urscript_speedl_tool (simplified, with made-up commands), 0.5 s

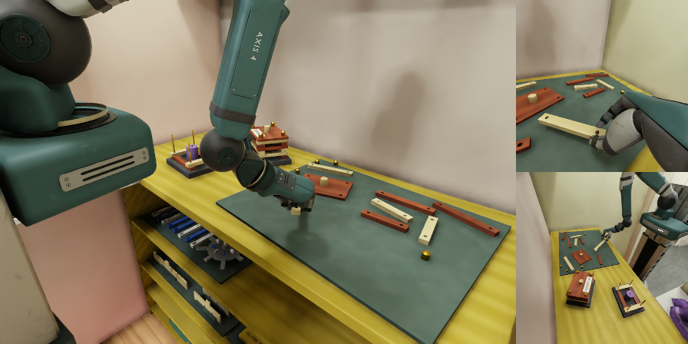R 81 349 570, 15 85 50, 97 -1 -26, 7, tips 15 31 124, 16 61 125, 6 44 66. Base. Camera 424, 0 42 91, 100 1 0

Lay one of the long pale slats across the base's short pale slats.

speedl(in_tool([0.011, -0.001, -0.003, 0.01, 0.00, -0.02]), a=5)
rq_move(255)
set_thumb([0.000, 0.000, 0.000])
set_index([0.000, 0.000, 0.000])
set_middle([0.000, 0.000, -0.002])
set_base([0.000, 0.000, 0.000])
